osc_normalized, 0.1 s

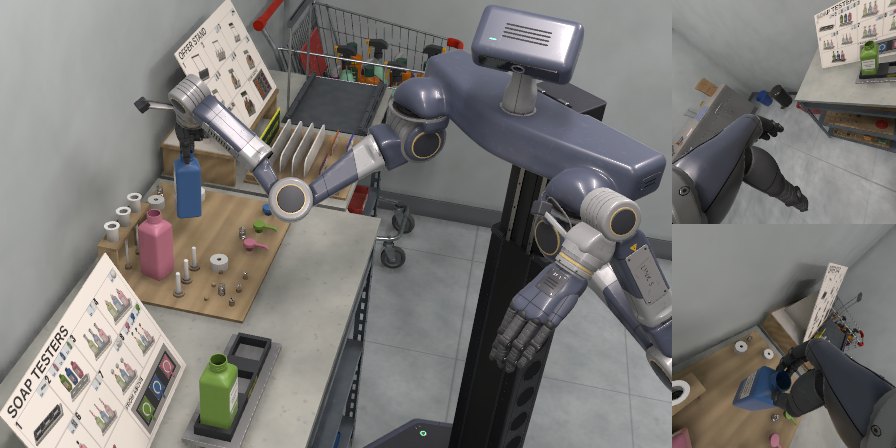R 407 -615 246, 0 0 -100, -52 -86 0, 24, tips 15 27 124, 24 66 125, 6 66 125, -10 42 57, -22 41 51. L 349 351 381, 0 0 -100, -100 0 0, 96, tips 15 12 123, 21 -106 124, 4 -106 125, -13 -107 122, -28 -104 102. Base. Camera 1238 942 1286, -52 -63 -57, -80 60 6

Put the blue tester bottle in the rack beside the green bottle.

[0.061, 0.160, 0.019, -0.002, -0.003, 0.216, 0.80, 0.000, 0.000, 0.000, 0.000, 0.000, 0.000, 0.000, 0.000, 0.000, 0.000, 0.000, 0.000, 0.000, 0.000, 0.000, 0.000, 0.000, 0.000, 0.000, 0.000, 0.000, -1.00, 0.000, 0.000, 0.000, 0.000, 0.000, 0.000, 0.000, 0.000, 0.000, 0.000, 0.000, 0.000, 0.000, 0.000, 0.000, 0.000, 0.000, 0.000]
